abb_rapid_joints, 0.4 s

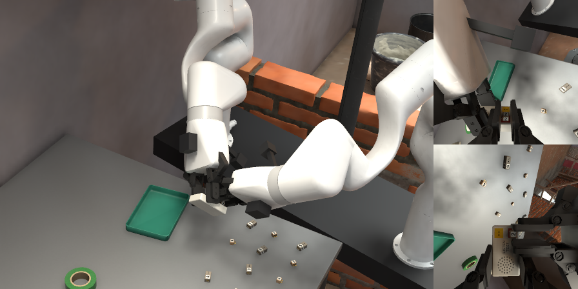R joints 91 -9 -51 141 24 -7 -155, 513 -5 137, 58 53 -62, 1 76 65, 39. L joints 41 -3 -22 124 59 57 -160, 484 38 136, -1 -77 -64, -58 53 -62, 14. Camera 1427 664 1108, -65 -47 -60, -62 78 7
T_ROB_R: MoveAbsJ [90.9,-9.5,-50.9,140.6,24.5,-7.2,-155.0], vmax, fine, tool0;
T_ROB_R: g_MoveTo 39.2;
T_ROB_L: MoveAbsJ [40.9,-2.9,-22.5,124.0,58.7,57.4,-159.7], vmax, fine, tool0;
T_ROB_L: g_MoveTo 14.2;

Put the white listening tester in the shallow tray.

T_ROB_R: MoveAbsJ [91.2,-9.6,-51.2,140.5,24.5,-7.1,-155.0], vmax, fine, tool0;
T_ROB_R: g_MoveTo 29.4;
T_ROB_L: MoveAbsJ [39.1,-6.2,-23.8,123.7,54.8,61.0,-157.5], vmax, fine, tool0;
